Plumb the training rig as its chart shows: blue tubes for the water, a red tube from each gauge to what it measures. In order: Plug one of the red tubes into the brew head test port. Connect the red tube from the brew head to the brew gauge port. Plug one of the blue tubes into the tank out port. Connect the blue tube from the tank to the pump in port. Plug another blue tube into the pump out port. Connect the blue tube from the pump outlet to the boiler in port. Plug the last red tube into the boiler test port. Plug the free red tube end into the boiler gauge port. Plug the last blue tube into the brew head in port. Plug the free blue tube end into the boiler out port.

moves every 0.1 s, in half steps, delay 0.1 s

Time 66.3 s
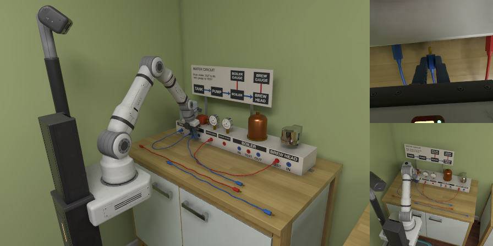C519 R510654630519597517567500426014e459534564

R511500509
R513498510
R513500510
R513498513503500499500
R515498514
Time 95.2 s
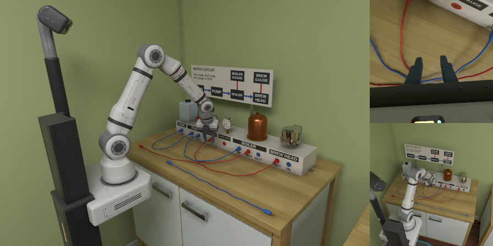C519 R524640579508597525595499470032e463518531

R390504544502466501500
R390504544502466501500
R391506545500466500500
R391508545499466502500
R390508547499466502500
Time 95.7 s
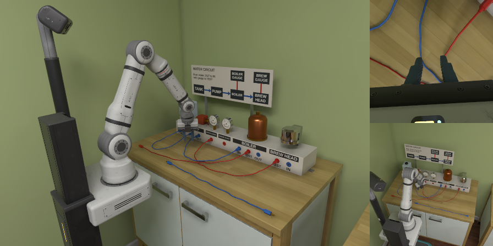C519 R494642591500597526600499502032e450514535

R392508548502468501500
R392508548502468501500
R392510548501466503500
R392510548499466502500
R392510548500466500500
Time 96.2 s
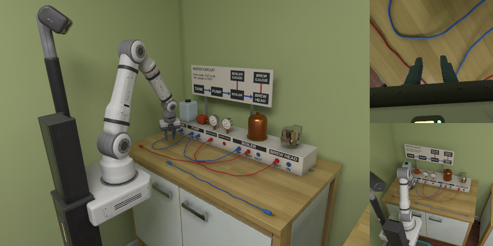C519 R466644603492597524595500531032e441514541

R392508548502466501500
R392508548502466501500
R395510548499466502500
R396510546499468502500
R408508542502472501500
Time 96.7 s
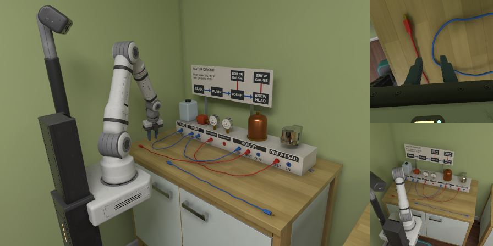C519 R439647615485597520582500558032e432517550

R422506534502476501500
R445504527502484501500
R462504519499490502500
R482502510
R493500503500498500500
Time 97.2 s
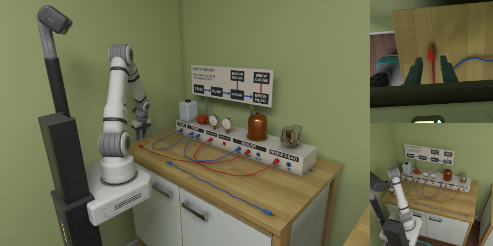C519 R424649622482597518572500570032e426519555

hold
hold
hold
R503518499500502500500
R504538498500504500500
R504556498500506500500
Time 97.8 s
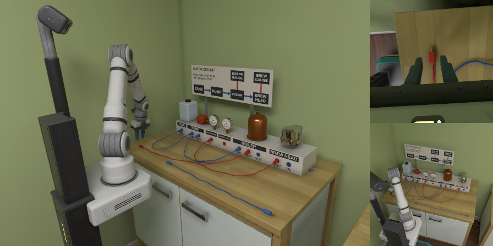C519 R424651622482597518572500570032e427520557

R503558499
R503546499
R500530500
R500514500
hold
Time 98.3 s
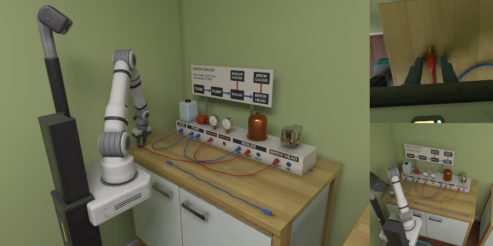C519 R424662622483597519573500568032e428525565

R500500500
R500500500
hold
R500500500500500500468
hold
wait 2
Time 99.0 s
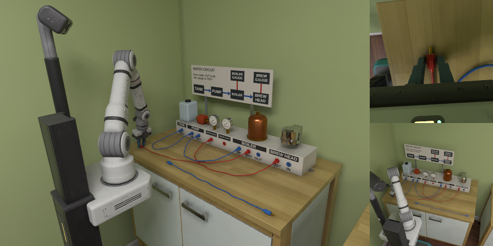C519 R424662622483597519573500568016e428525565

hold
hold
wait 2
R507478497500504500500
R518454494500510500500
R541432488502522501500
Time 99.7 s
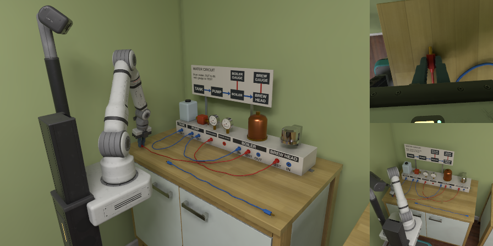C519 R425660622483597519575500567014e428525564

R563430478500532500500
R587446470500538500500
R600466464500540500500
R607486461500542500500
R609496457498542499500
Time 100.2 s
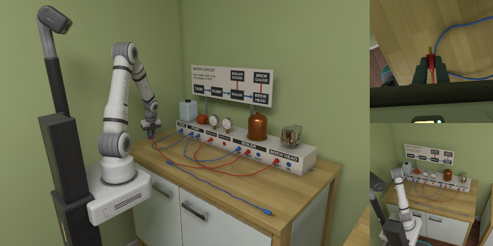C519 R447646614489596524592500539014e435516547

R609502457498540499500
R609504457498540499500
R609504457498542499500
R609504457498542499500
R609504457500540500500
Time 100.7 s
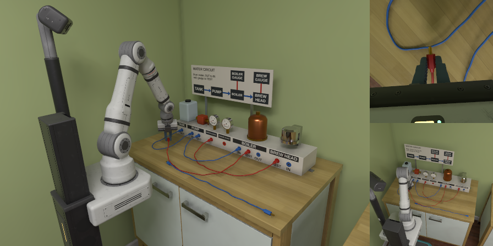C519 R474647604498597526600501503014e445516542

R610504456501540498500
R610502456499540497500
R609502457498542499500
R609502457498542499500
R611502458500540500500
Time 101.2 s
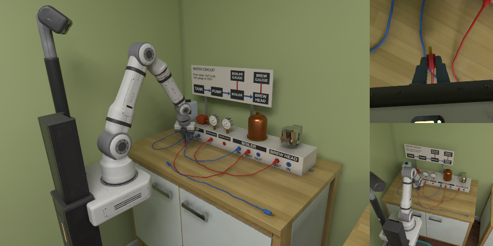C519 R502648593508597525595501468014e456518539

R611502458501540498500
R609506462498540499500
R610512474498540499500
R608518490498540499500
R595522507501536498500
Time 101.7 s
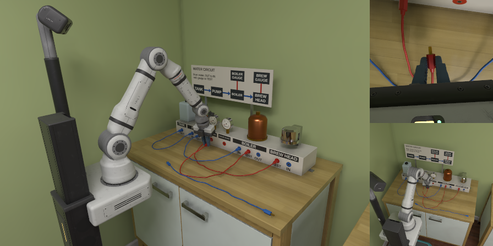C519 R530650585515597520578501437014e469524539

R574522521501528498500
R551520525501516498500
R531514522498508499500
R513508513
hold
